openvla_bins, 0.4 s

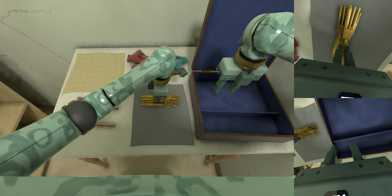R 268 -32 488, 0 53 85, 100 1 0, 40. L 47 -5 609, -1 52 85, 1 85 -52, 9. Base. Head 0 58. Camera 566, 0 -53 -85

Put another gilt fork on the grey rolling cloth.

128 128 128 128 128 128 93 128 136 138 128 129 130 17 128 128 128 128 128
